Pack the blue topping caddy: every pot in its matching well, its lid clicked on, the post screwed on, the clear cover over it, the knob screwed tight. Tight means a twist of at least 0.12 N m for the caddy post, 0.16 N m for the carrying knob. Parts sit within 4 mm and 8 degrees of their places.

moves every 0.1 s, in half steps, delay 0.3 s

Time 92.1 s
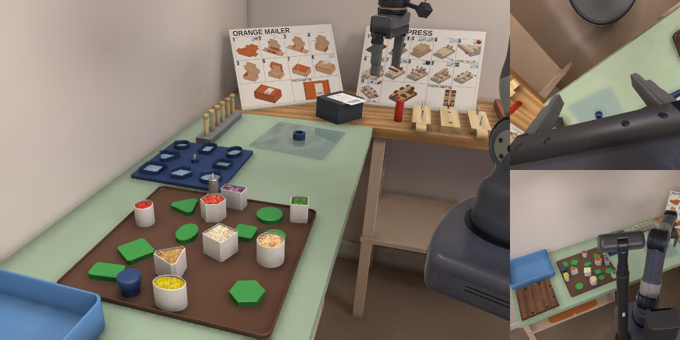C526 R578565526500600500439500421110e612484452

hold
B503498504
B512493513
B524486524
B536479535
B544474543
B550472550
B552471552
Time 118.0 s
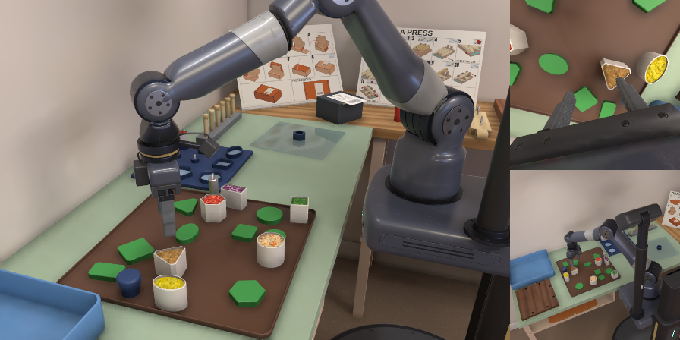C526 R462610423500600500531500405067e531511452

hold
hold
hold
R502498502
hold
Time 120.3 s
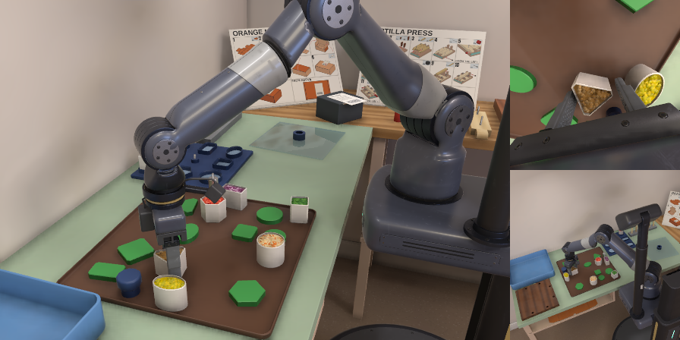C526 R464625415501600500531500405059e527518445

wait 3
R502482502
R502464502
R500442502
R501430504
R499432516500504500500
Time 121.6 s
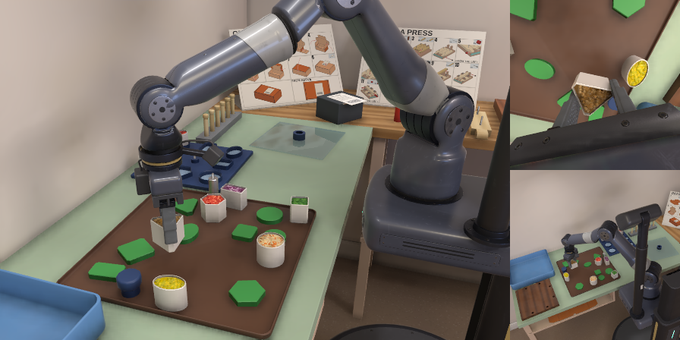C526 R463609417501600500529500404048e532511449

R483498605502516500500
R483498605500516500500
R484498603500516500500
R483498605500516500500
R483498605502516502500
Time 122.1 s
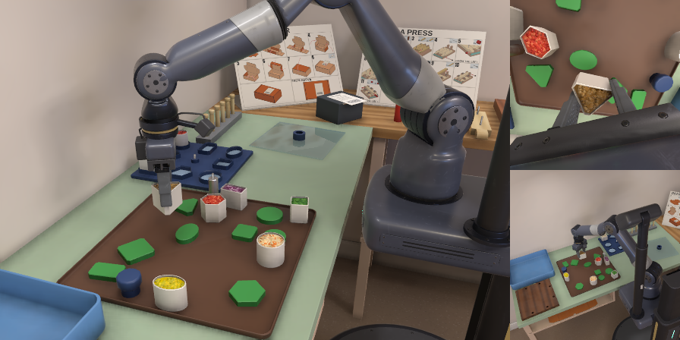C526 R458606445501600500514500401048e531508462

R483496605502516502500
R485496604500516500500
R483498605500516500500
R483498605500518500500
R485498604500518500500
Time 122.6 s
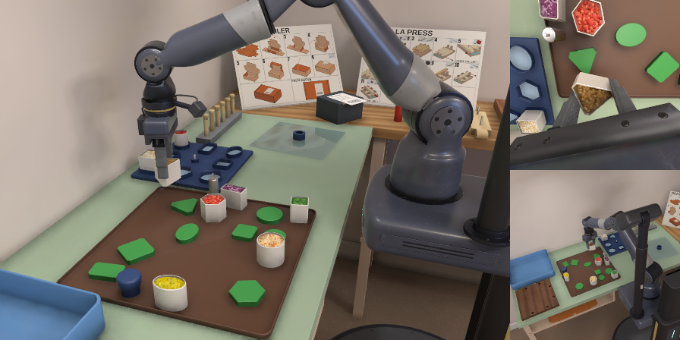C526 R452606473501600500498500400048e528509475

R485498604502516502500
R483498605502516502500
R484496603500516500500
R484498603500516500500
R484500603500514502500
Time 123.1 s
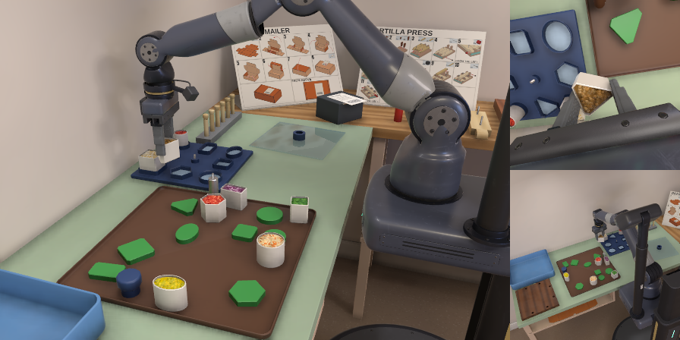C526 R447606499501600499484499401048e524515488

R483502599502510502500
R487512584502506500500
R491524561
R494528534
R498526513
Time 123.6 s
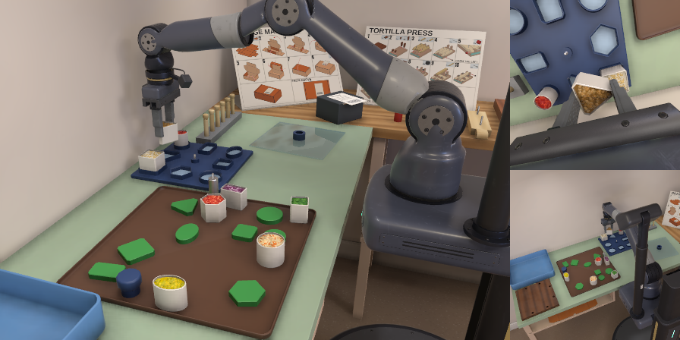C526 R441606530501600500469500405048e519528503

R502514502
R502504500
hold
hold
hold
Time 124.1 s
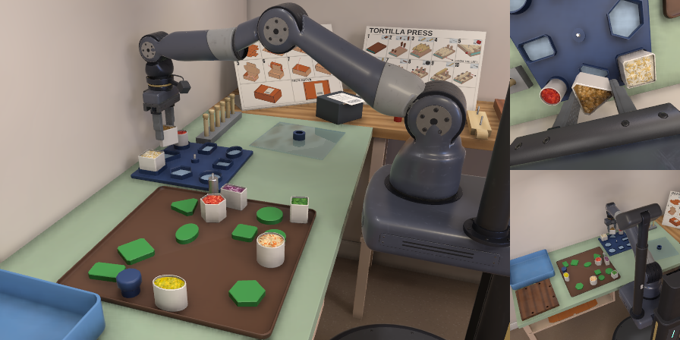C526 R439613539501600500468500405048e516536508

hold
hold
R504498497
hold
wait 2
R500510502
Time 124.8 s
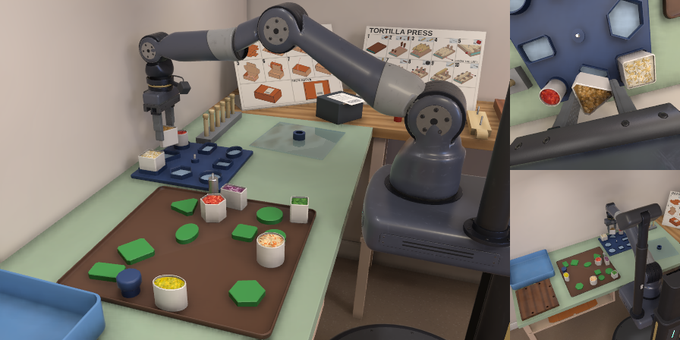C526 R439613538501600500468500405048e516536507

R500522502
R500530500
R502530500
R502526500
R502518500
R502514500
